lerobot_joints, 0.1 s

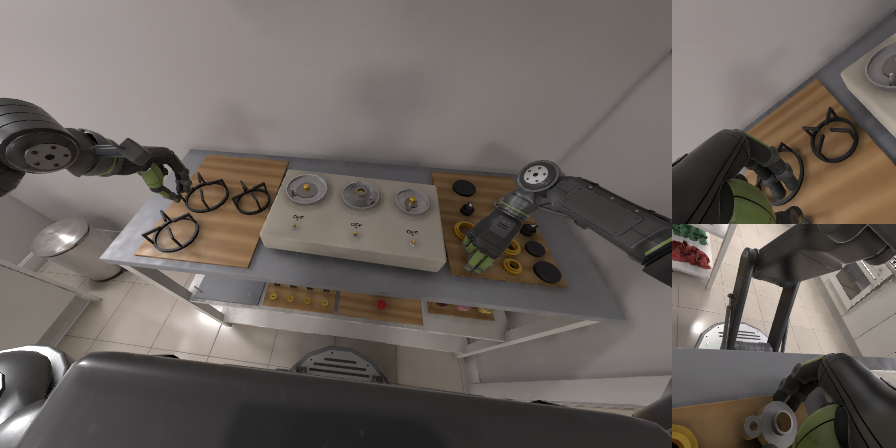R joints 68 58 -79 83 113 -98 -116, 394 -322 31, -1 0 -100, -76 65 0, 37, tips 15 21 124, 24 73 125, 6 73 125, -9 40 60, -21 39 54. L joints 72 93 -61 126 75 -67 37, 401 380 195, 0 0 -100, -100 -1 0, 13, tips 15 -33 124, 24 -61 125, 6 -61 125, -10 -40 66, -21 -39 59. Torso joints 432. Base. Camera 95 8 542, 59 6 -80, 10 -99 0
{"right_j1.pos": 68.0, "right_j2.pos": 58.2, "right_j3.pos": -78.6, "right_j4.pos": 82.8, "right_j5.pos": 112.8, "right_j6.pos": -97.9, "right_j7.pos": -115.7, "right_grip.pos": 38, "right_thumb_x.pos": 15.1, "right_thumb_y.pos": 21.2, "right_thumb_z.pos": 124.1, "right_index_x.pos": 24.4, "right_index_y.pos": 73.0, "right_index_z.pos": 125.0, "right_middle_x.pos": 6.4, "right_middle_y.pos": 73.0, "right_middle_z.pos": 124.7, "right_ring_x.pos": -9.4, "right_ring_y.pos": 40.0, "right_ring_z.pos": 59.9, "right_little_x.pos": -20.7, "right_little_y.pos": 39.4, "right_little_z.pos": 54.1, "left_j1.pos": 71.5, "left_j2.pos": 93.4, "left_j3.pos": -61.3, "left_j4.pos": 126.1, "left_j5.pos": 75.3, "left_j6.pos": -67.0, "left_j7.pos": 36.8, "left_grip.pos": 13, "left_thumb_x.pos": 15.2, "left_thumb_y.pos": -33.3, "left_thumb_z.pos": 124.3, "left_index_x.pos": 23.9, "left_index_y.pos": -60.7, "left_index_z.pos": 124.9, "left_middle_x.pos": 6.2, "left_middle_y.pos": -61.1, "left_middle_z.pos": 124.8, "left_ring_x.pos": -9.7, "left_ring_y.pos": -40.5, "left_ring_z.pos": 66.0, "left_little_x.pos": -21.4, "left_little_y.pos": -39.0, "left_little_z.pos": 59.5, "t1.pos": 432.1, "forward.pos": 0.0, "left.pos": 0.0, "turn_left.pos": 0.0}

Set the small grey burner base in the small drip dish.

{"right_j1.pos": 69.7, "right_j2.pos": 60.4, "right_j3.pos": -76.3, "right_j4.pos": 85.2, "right_j5.pos": 115.7, "right_j6.pos": -97.3, "right_j7.pos": -107.8, "right_grip.pos": 23, "right_thumb_x.pos": 17.0, "right_thumb_y.pos": 42.5, "right_thumb_z.pos": 118.9, "right_index_x.pos": 22.8, "right_index_y.pos": 61.1, "right_index_z.pos": 122.3, "right_middle_x.pos": 6.2, "right_middle_y.pos": 62.0, "right_middle_z.pos": 121.6, "right_ring_x.pos": -9.9, "right_ring_y.pos": 40.0, "right_ring_z.pos": 58.1, "right_little_x.pos": -20.6, "right_little_y.pos": 39.5, "right_little_z.pos": 52.5, "left_j1.pos": 71.5, "left_j2.pos": 93.4, "left_j3.pos": -61.3, "left_j4.pos": 126.2, "left_j5.pos": 75.4, "left_j6.pos": -67.0, "left_j7.pos": 36.8, "left_grip.pos": 13, "left_thumb_x.pos": 15.0, "left_thumb_y.pos": -33.8, "left_thumb_z.pos": 124.4, "left_index_x.pos": 23.9, "left_index_y.pos": -60.7, "left_index_z.pos": 124.9, "left_middle_x.pos": 6.2, "left_middle_y.pos": -61.2, "left_middle_z.pos": 124.7, "left_ring_x.pos": -9.7, "left_ring_y.pos": -40.5, "left_ring_z.pos": 65.3, "left_little_x.pos": -20.6, "left_little_y.pos": -39.0, "left_little_z.pos": 59.9, "t1.pos": 432.2, "forward.pos": 0.0, "left.pos": -0.2, "turn_left.pos": 0.0}
